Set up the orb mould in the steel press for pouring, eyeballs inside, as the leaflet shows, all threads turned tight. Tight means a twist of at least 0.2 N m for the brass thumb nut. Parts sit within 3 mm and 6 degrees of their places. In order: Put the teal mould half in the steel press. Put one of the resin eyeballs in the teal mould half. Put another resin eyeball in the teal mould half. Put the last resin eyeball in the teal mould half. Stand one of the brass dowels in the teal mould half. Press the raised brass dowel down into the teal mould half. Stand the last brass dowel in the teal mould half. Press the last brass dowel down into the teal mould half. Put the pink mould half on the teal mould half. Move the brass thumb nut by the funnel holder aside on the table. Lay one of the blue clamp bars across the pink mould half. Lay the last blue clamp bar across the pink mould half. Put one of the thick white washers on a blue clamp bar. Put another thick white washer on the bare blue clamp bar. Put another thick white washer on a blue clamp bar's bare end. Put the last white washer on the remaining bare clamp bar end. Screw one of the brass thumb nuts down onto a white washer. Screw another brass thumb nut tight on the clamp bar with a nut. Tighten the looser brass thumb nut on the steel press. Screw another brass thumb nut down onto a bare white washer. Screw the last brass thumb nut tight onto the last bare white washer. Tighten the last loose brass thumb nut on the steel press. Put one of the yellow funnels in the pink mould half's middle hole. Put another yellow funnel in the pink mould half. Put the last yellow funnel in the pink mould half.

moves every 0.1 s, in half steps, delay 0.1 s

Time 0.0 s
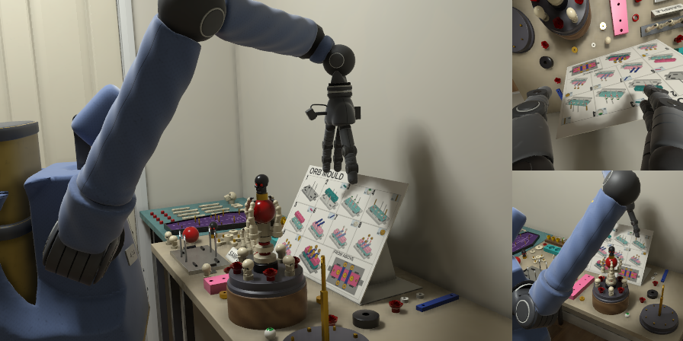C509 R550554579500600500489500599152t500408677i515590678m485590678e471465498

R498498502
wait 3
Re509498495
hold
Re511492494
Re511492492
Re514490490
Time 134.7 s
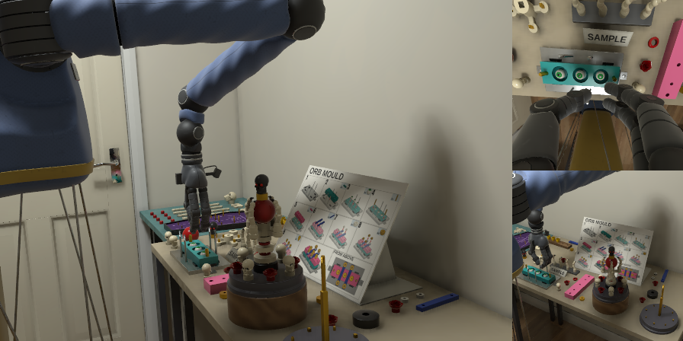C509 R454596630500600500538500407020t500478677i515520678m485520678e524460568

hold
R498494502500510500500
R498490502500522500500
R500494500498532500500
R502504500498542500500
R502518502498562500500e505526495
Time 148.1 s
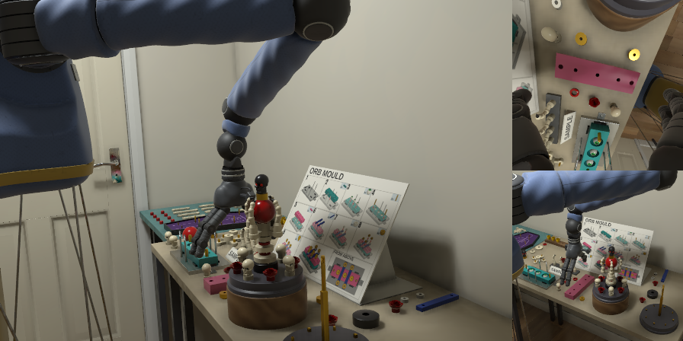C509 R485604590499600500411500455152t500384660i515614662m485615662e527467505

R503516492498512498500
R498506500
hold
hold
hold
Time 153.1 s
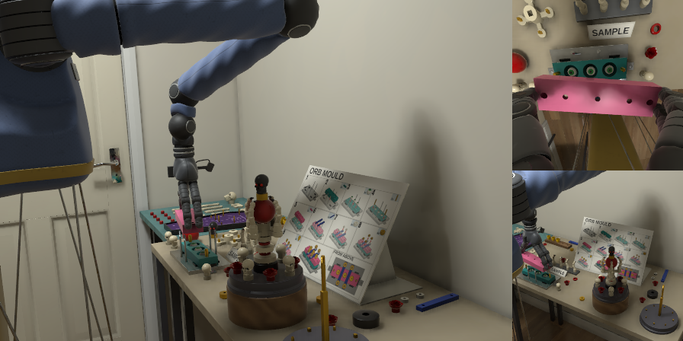C509 R447592636501600500529499404152t500393667i515607668m485606668e521458578

R491504509
R495500503500498500500
hold
hold
hold
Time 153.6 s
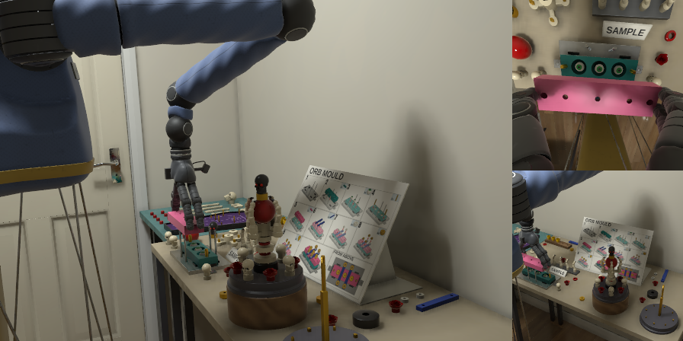C509 R445594639500600500538500407152t500393667i515607668m485606668e520460581

hold
hold
hold
R507498505
R519500509
R532508515
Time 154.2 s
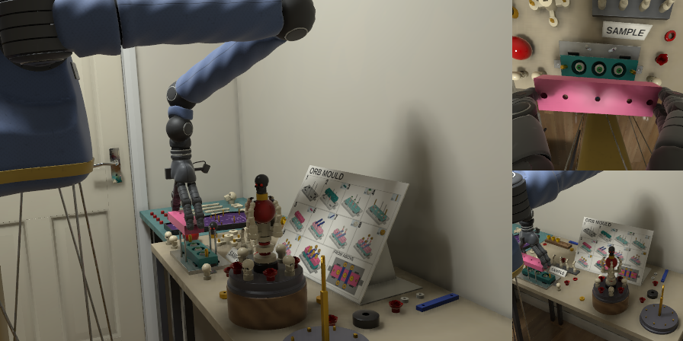C509 R445594639500600500538500407152t500393667i515607668m485606668e520460581

R538518516
R526530512
R511538506
R499536504
R498530502
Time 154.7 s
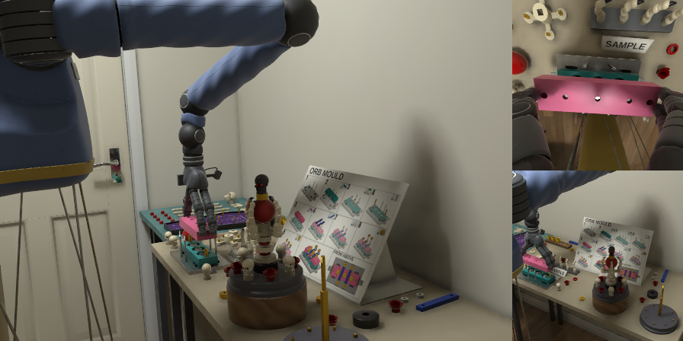C509 R453601642500600500538500407152t500393667i515607668m485606668e522464578

R498518502
R498510500
R498502500t500536514i500468513m500473511
hold
R496496501
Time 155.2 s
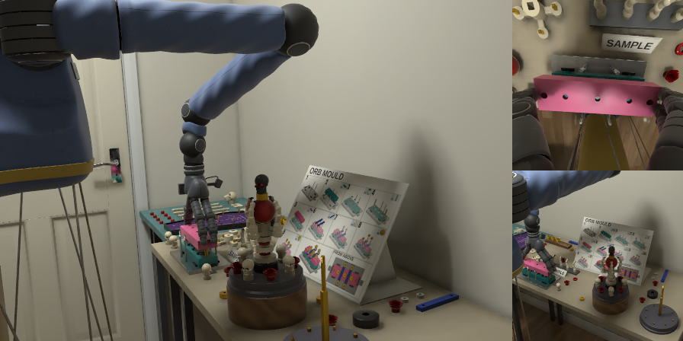C509 R453606642500600500538500407152t500393667i515607668m485606668e522469578

hold
hold
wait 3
R500498502
hold
R498500500
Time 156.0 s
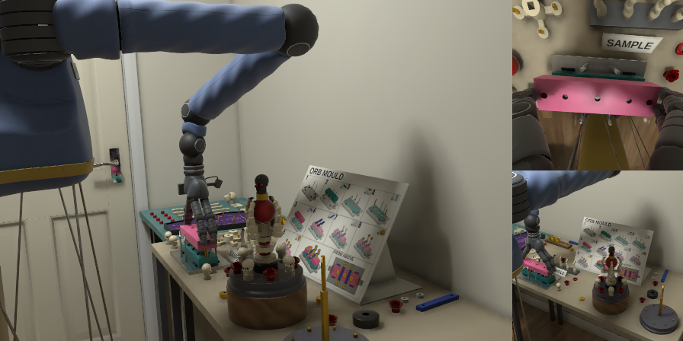C509 R453606642500600500538500407152t500393667i515606668m485606668e522469578

R496502499
R496504501
R498502502
R498502502
R498502502
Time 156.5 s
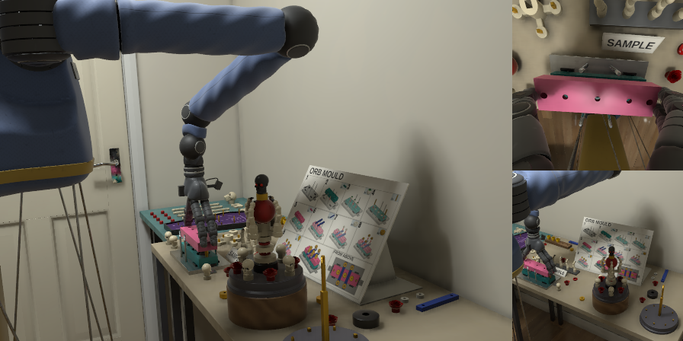C509 R453607642500600500538500407152t500393667i515606668m485606668e522470578

R498502502e503500496
Re503498496
R498498500500500500500
hold
hold
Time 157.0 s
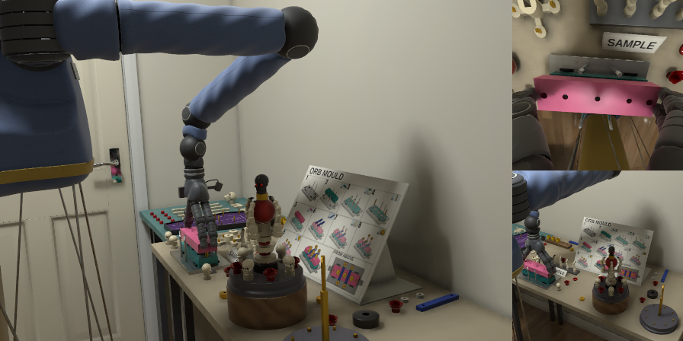C509 R453608642500600500538500407152t500393667i515606668m485606668e522470578

R498500502
R498506502
R498508502
R498508500
R498508500
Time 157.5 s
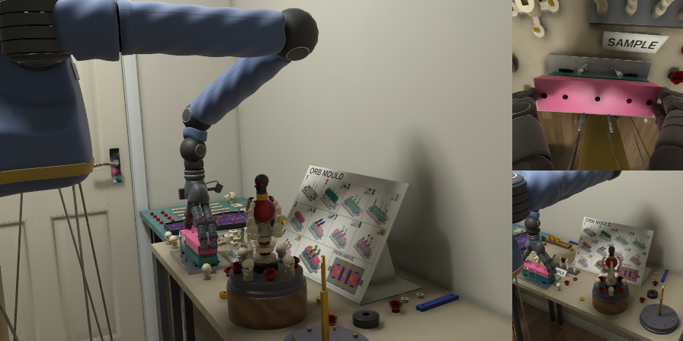C509 R453610642500600500538500407152t500393667i515606668m485606668e521472578

R498508500
R498504502
R498502502
hold
hold
